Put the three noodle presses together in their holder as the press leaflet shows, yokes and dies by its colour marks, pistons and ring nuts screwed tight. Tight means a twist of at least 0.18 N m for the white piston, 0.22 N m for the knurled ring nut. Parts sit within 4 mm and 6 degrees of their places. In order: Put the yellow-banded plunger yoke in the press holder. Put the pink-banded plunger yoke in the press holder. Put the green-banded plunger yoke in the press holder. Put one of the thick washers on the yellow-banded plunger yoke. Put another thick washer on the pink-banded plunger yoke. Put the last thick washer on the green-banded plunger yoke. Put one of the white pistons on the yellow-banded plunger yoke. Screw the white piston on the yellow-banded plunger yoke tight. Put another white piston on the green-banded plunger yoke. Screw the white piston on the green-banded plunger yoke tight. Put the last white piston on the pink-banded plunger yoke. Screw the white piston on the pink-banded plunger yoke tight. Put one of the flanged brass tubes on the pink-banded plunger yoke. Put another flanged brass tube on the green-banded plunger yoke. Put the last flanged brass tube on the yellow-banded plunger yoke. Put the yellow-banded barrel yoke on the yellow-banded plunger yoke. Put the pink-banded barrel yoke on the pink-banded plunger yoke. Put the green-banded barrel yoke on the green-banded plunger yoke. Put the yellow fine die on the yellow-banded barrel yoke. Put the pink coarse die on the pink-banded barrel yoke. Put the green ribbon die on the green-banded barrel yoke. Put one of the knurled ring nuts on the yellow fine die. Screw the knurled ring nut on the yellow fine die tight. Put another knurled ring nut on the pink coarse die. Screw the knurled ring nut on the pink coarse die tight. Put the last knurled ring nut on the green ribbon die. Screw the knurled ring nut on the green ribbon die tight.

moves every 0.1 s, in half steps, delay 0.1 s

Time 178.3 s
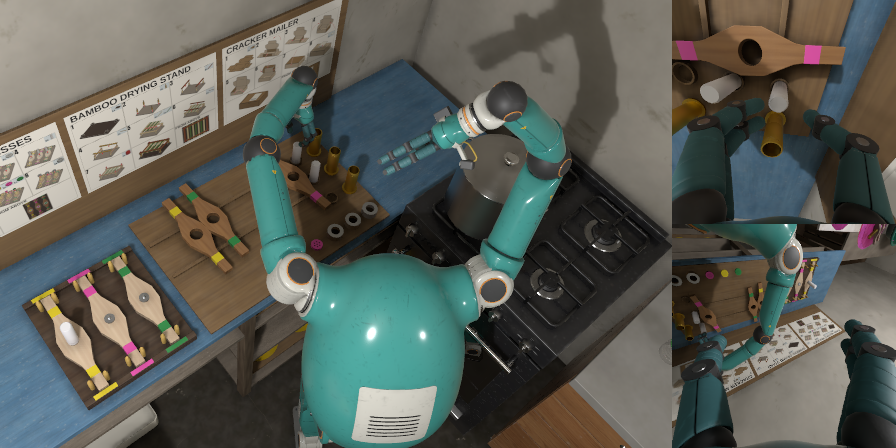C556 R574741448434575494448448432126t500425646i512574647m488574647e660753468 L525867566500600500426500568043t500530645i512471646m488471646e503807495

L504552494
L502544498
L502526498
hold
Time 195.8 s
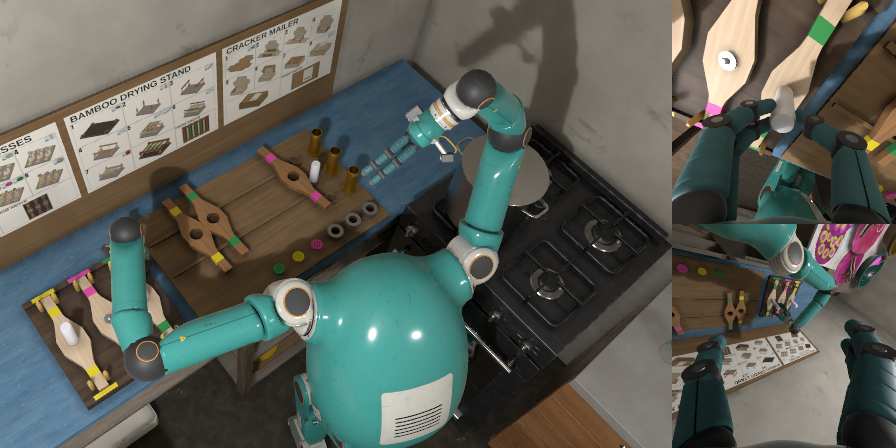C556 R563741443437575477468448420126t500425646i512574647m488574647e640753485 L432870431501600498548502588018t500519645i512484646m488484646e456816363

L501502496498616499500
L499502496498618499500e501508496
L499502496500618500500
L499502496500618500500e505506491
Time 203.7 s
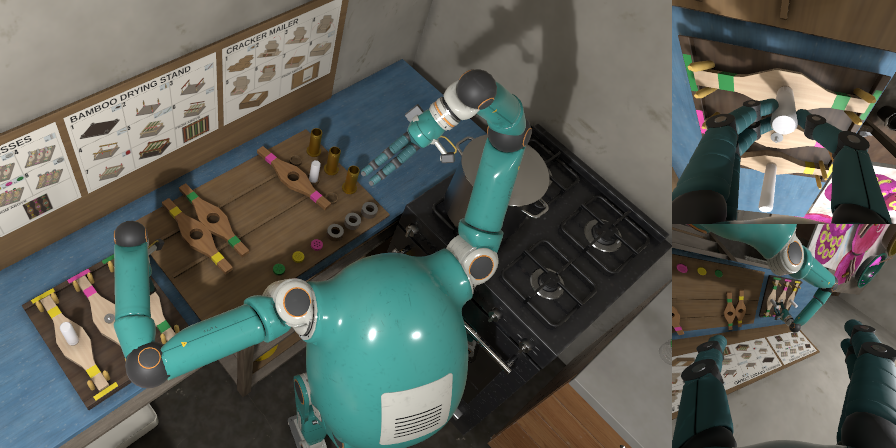C556 R563741443437574477468448420126t500425646i512574647m488574647e640754485 L432870431496600500568503426018t500520645i512486646m488485646e457818360

L501500498501522498500
L501500498500504500500
hold
Lt500488496i500509497m500511496
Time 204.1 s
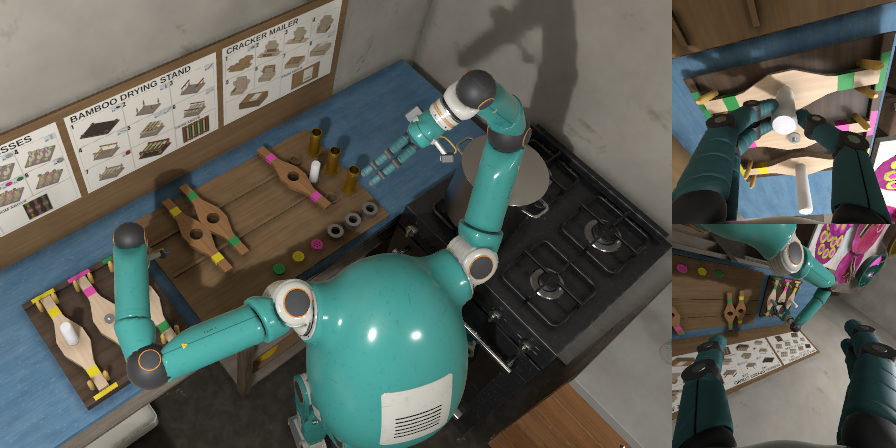C556 R563741443437575477468448420126t500425646i512574647m488574647e640753485 L432871431497600502545503411018t500520645i512486646m488485646e457819360

L501498498t500496499i500503499m500504499
L501496498500494500500t500501500i500499500m500499500
L500498500500480500500t500502500i500498500m500498500
L500498500500462500500t500503500i500497500m500497500
L500498500500428500500t500504500i500496500m500497500e495502507
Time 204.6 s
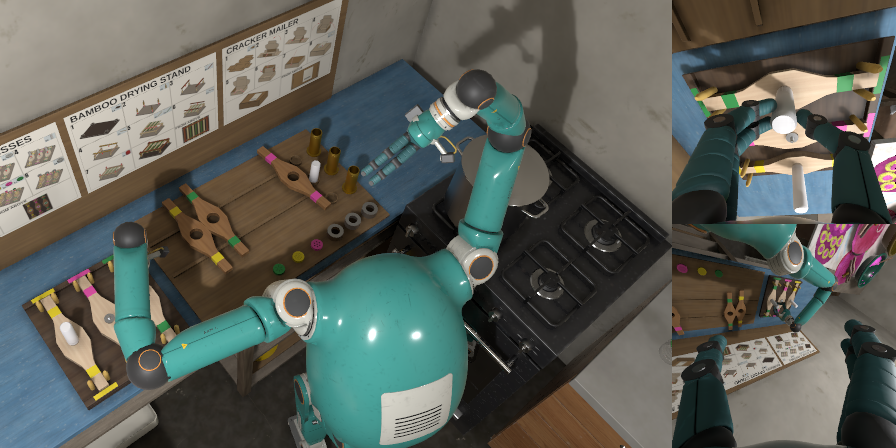C556 R563741443437575477468448420126t500425646i512574647m488574647e640753485 L432870431497600501551503414022t500522645i512484647m488482647e457818360

L500500500500398500500t500502500m500497500
L500500500500384500500t500499499i500498499e495496509
L501502498500382500500t500499500i500495500m500497500
L500500500499382502500i500496500e498492506
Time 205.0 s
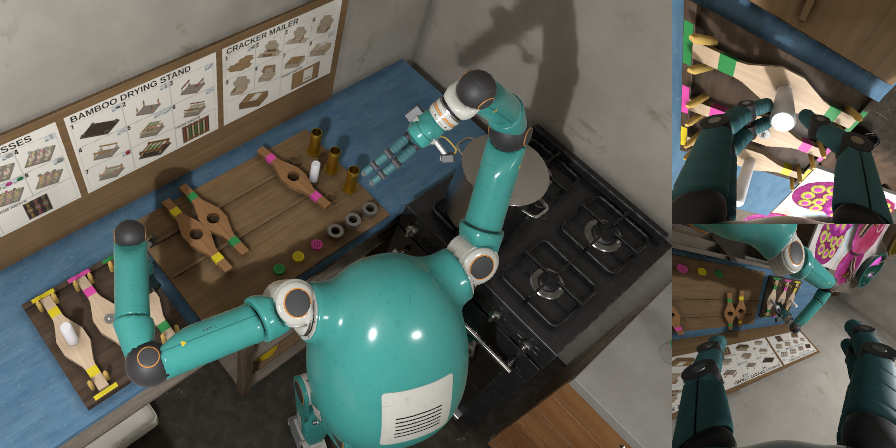C556 R563741443438575477468448421126t500425646i512574647m488574647e641753486 L432870431497600499594502466028t500525645i512480647m488479647e457818361

L500500500499384502500
L502498501500384500500t500501500e496502505
L502498501500382500500m500499500
L500502500500380500500e499496504
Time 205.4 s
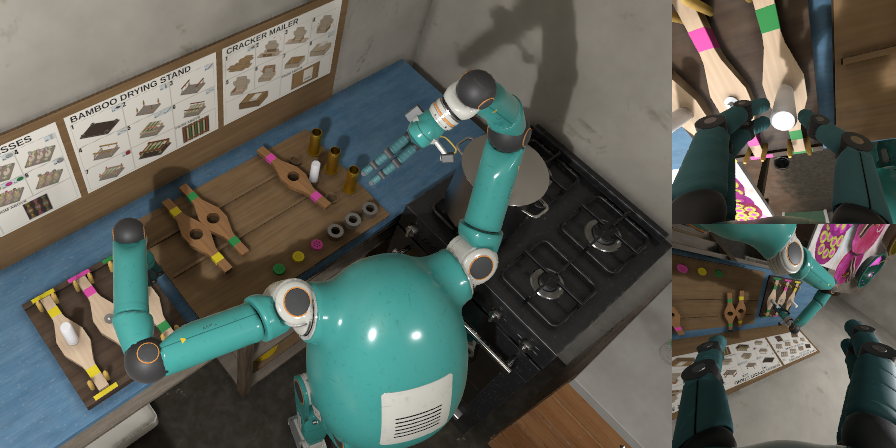C556 R563741443437575477468449420126t500425646i512574647m488574647e640753485 L433870431499600497585503552031t500524645i512476647m488477647e456817362

L500502500499382502500
L499498502499384502500e500500500
L499498502500384500500
L500502500500382500500e501502498
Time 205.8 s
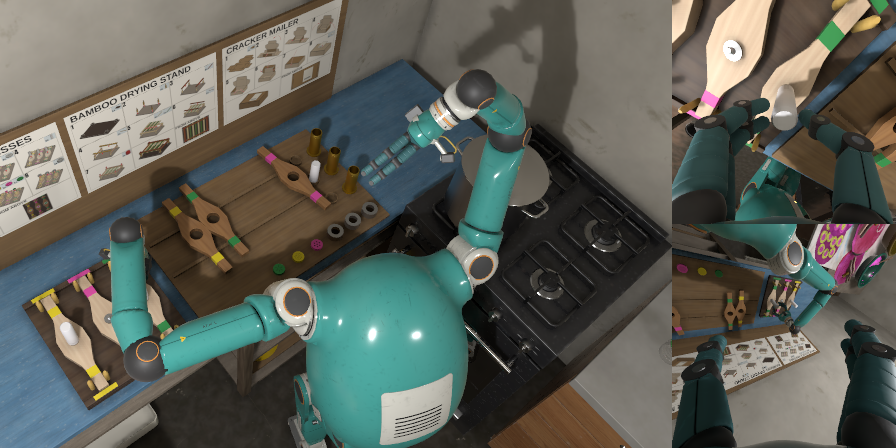C556 R563741443437575477468448420126t500425646i512574647m488574647e640753485 L433870431502600497512503599032t500525645i512476647m488476647e456816363

L500502500499382502500
L500500500499382502500e505500491
L500500500500382500500
L500500500500382500500e505502491
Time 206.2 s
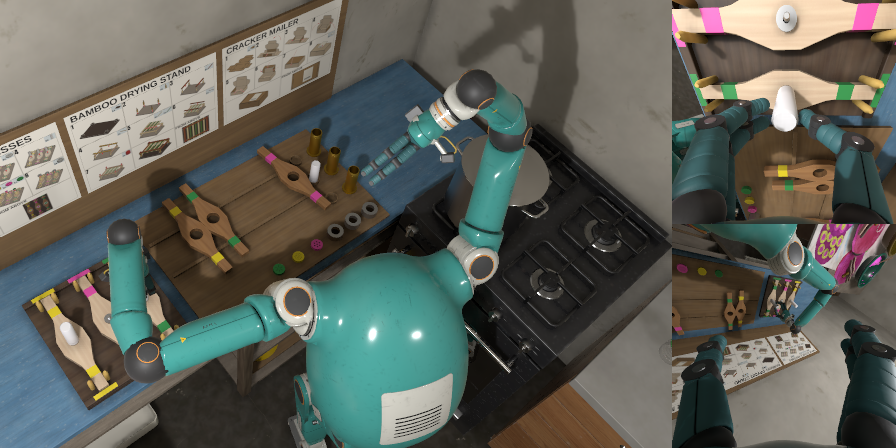C556 R563741443437574477468448421126t500425646i512574647m488574647e641753486 L433870431503600500430503572032t500525645i512476647m488476647e456815362

L500498500500382500500
L500500500500382500500e505500491
L499500502499382502500e501506496
L499500502499384502500
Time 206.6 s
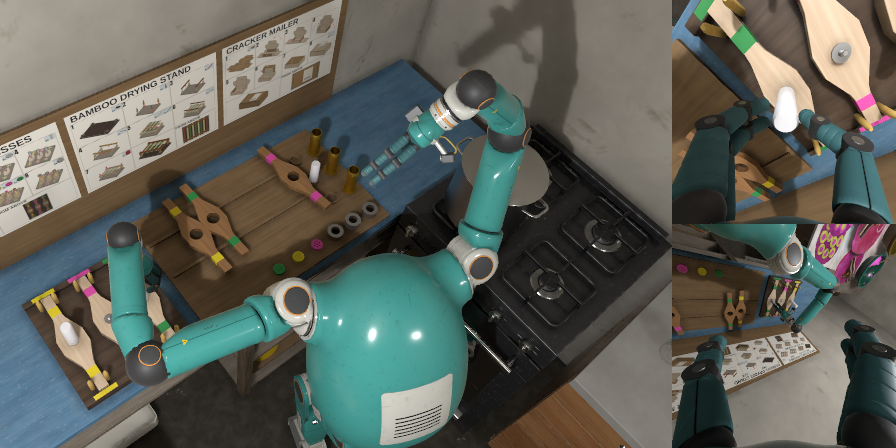C556 R563741443437574477468448420126t500425646i512574647m488574647e640753485 L433870431503600503401503489032t500525645i512476647m488476647e458815360

L500500500500384500500e505494493
L499502497500388500500e504496495
L499500497500400500500
L500500500500440500500e501498498
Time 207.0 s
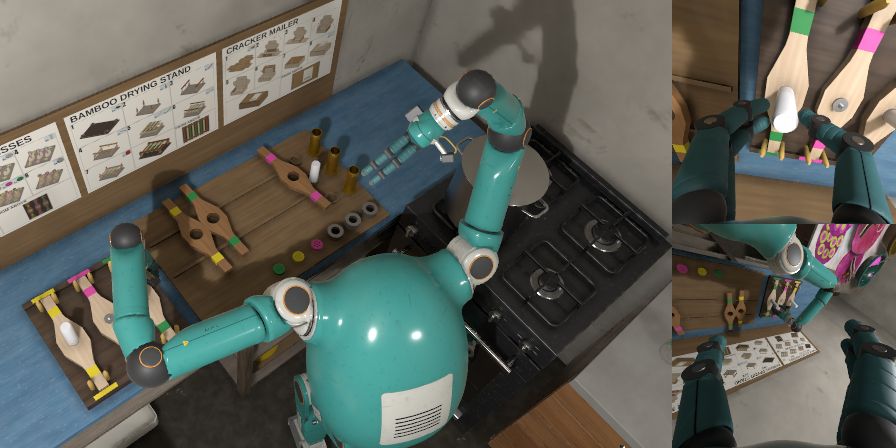C556 R563741443437574477468448421126t500425646i512574647m488574647e640754485 L432870431499600503444502417032t500525645i512476647m488476647e458815360

L502500501500480500500
L500500500
hold
Lt500497500i500504500m500505499
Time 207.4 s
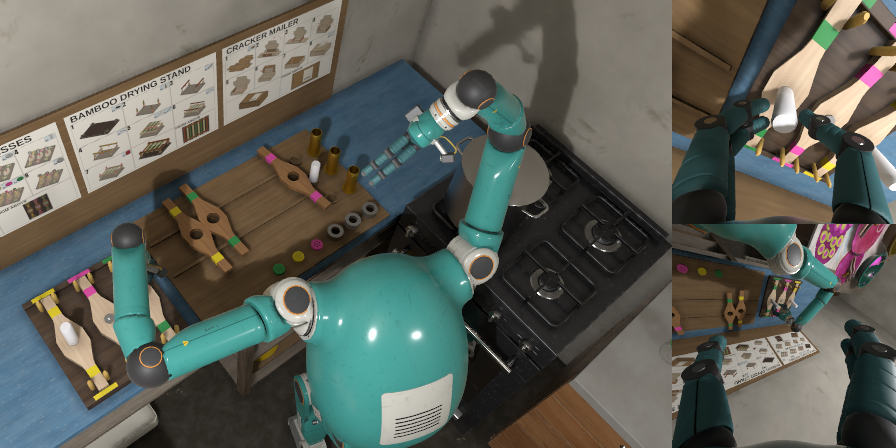C556 R563741443437575477468448421126t500425646i512574647m488574647e640753485 L432870431498600503468502405032t500525645i512476647m488476647e458815359

Lt500496500i500505500m500506499
Lt500496500i500505500
L500500500500502500500t500496500i500505500m500504500
Lt500501500i500505500m500504500
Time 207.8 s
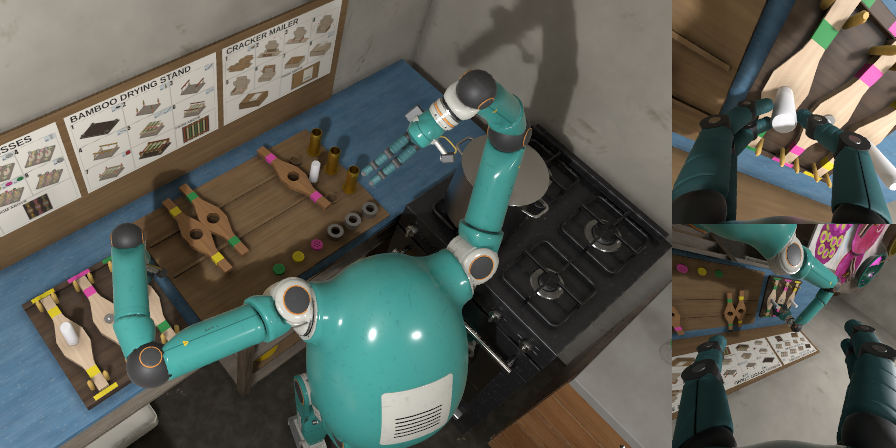C556 R563741443437575477468448420126t500425646i512574647m488574647e640753485 L432870431498600503468502405024t500522645i512481647m488481646e458815359

Li500505500m500504500
L500500500500504500500t500499500i500501500m500501500
L500502500500518500500t500491498i500504499m500503499
L500502500500540500500t500484495i500508496m500508497e501504498
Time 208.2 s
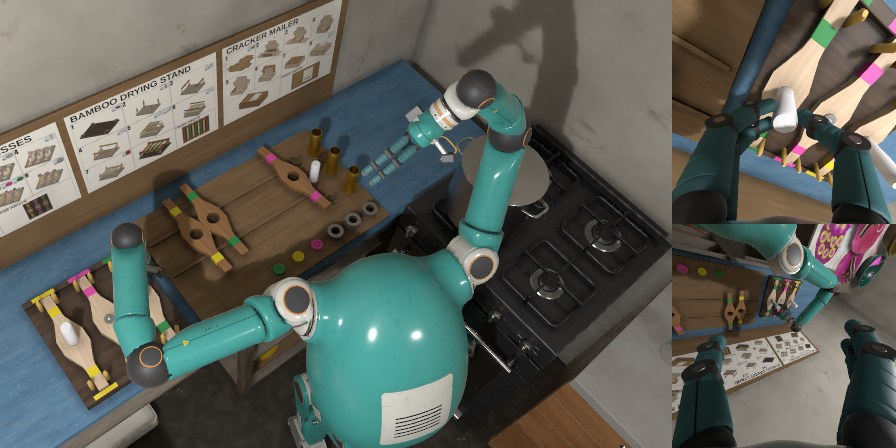C556 R563741443437574477468448421126t500425646i512574647m488574647e640753485 L432870431499600503464502407022t500522645i512484647m488483647e458815359

L500502500500574500500t500482493i500512495m500512495
L499502502501602498500i500512495e497506503
L501502503501614498500i500513495m500513495
L502502501500616500500e496504505
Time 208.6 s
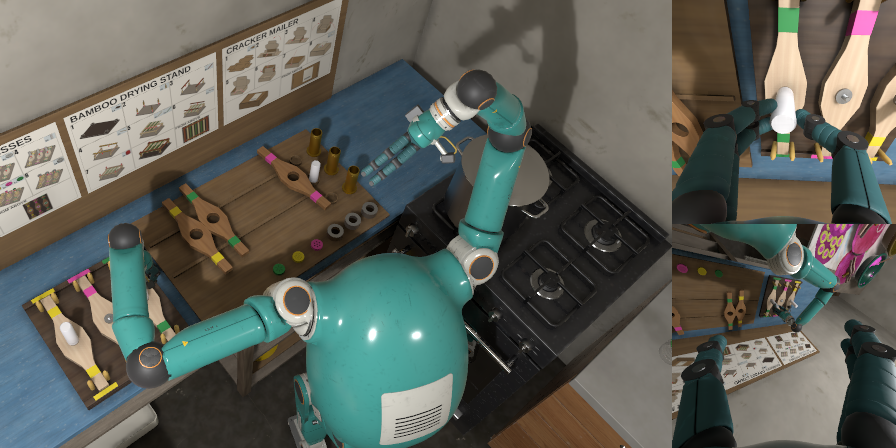C556 R563741443437575477468449420126t500425646i512574647m488574647e640753485 L432870431501600504417503444018t500519645i512485646m488484646e458815360

L500502500500618500500
L500502500500618500500e495504509
L502502501500618500500
L502502501501618498500e495502507
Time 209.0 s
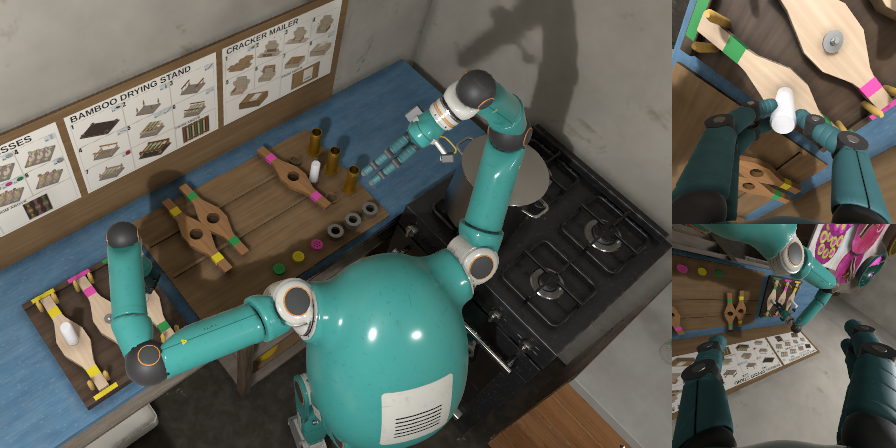C556 R563741443437575477468448421126t500425646i512574647m488574647e641753486 L432870431503600502405502530018t500519645i512485646m488484646e457816361

L503502499499618497500
L503502499500618500500e498498506
L503502499500618500500e499502502
L503502497500616500500
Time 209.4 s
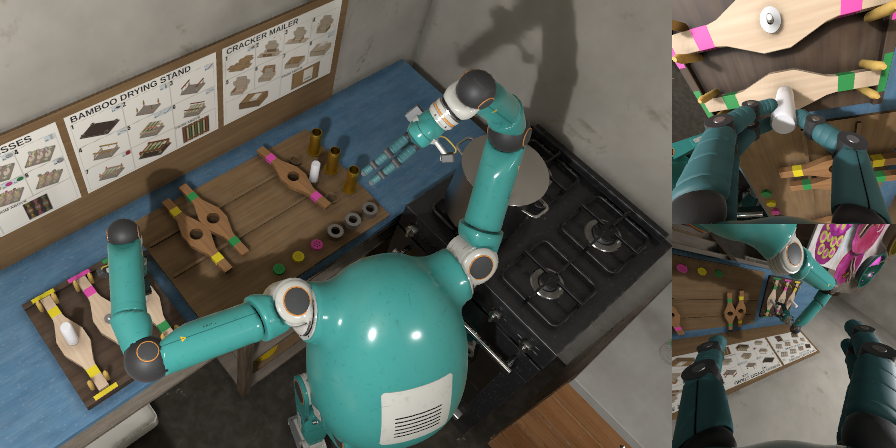C556 R563741443438575477468448421126t500425646i512574647m488574647e640753485 L432870431503600499464502593018t500520645i512485646m488484646e456815362

L503502497498618499500e497506503
L501502496498618499500
L501502496499618497500e501502498
L503502497499616497500
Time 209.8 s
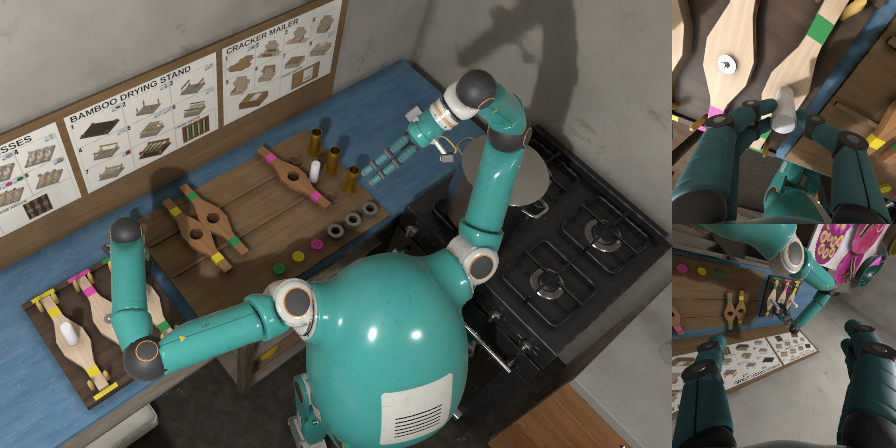C556 R563741443437575477468448420126t500425646i512574647m488574647e641753485 L432871431500600497551503586018t500520645i512485646m488484646e456816363

L503502497500618500500e502508494
L501502496500618500500
L501502496501618498500e505504491
L501502496498618499500e505508493
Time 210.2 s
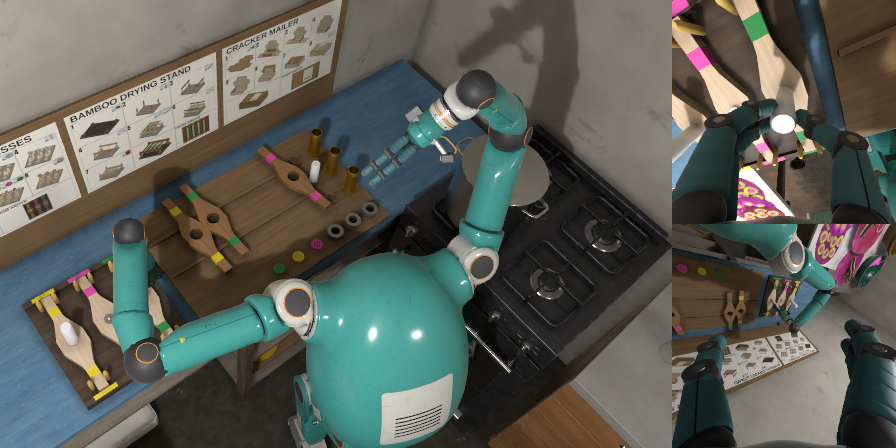C556 R563741443437575477468448420126t500425646i512574647m488574647e641753486 L432871431498600497599503515018t500520645i512485646m488484646e456816362

L501500496500618500500
L501502498501618498500e506506489
L501502498500610500500
L499500497500598500500e501512496
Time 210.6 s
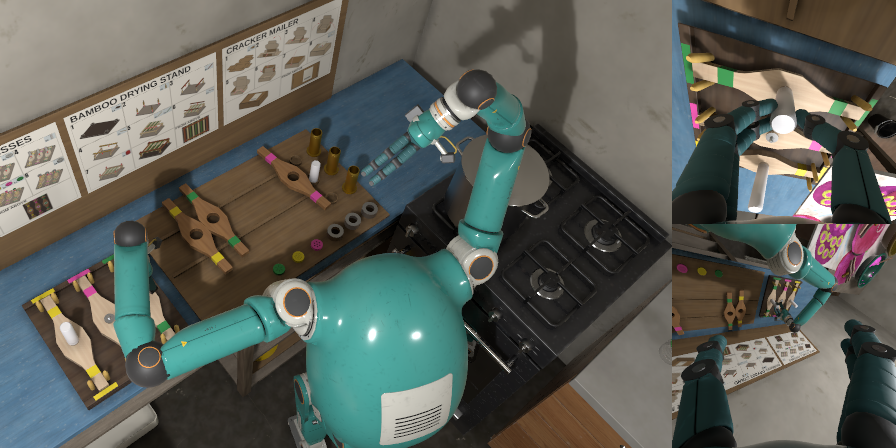C556 R563741443437574477468448421126t500425646i512574647m488574647e640754485 L432871431497600500574503432018t500520645i512485646m488484646e457818361

L498500499498560499500
L500502500
L500502500500502500500
hold
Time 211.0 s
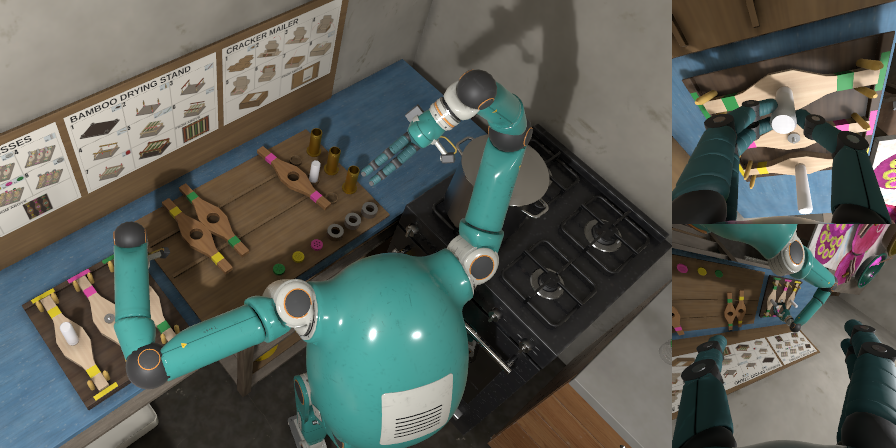C556 R563741443437575477468448421126t500425646i512574647m488574647e641753486 L432871431497600501545502411018t500520645i512485646m488484646e457819360

Lt500487496i500509497m500509497
L500498500t500496499i500503499m500503499
L500498500500496500500t500501500i500499500m500499500
L500498500500482500500t500502500i500498500m500498500
L500498500500462500500t500503500i500497500m500497500
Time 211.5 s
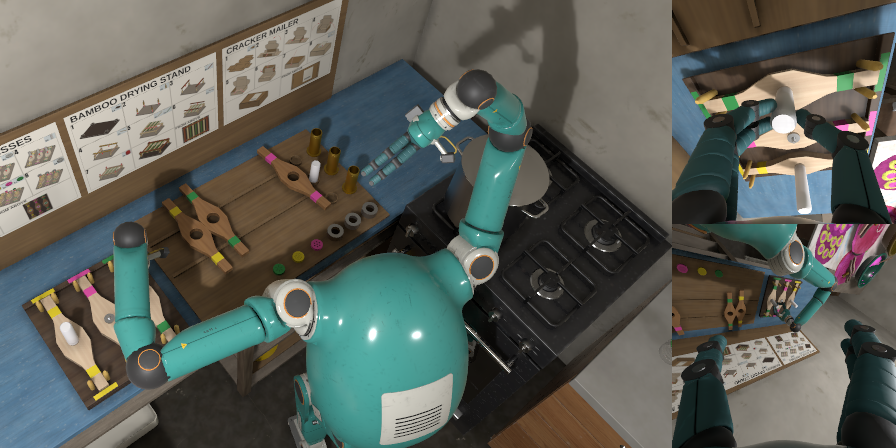C556 R563741443437575477468448421126t500425646i512574647m488574647e641753486 L432871431497600501546502411021t500521645i512484646m488483646e457819360

L500500500500428500500t500503500i500497500m500497500e499496504
L498500499499396502500i500497500e499496504
L498500499499384502500t500500499e495500507
L500498500500384500500t500500499i500496500m500498500
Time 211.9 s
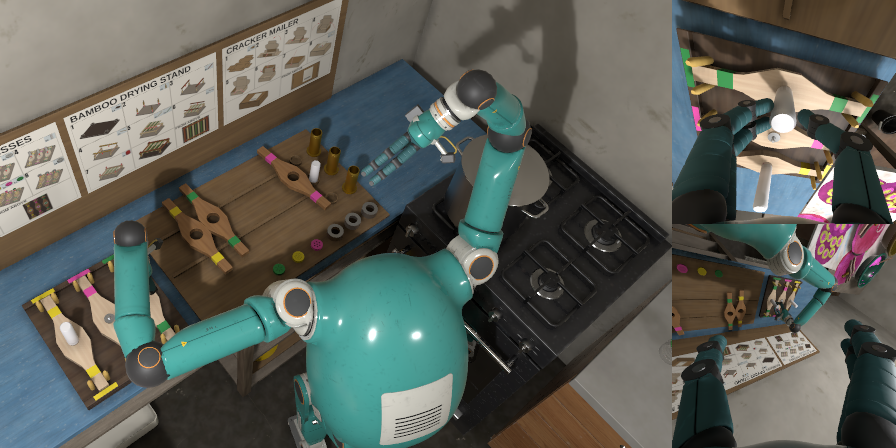C556 R563741443437574477468448421126t500425646i512574647m488574647e640754485 L432870431496600499584503446027t500524645i512480647m488479646e457818361

L502500501500382500500t500501500m500497500e496494505
L503502499500382500500
L500500500499382502500t500501501e499496504
L500500500499382502500i500499500
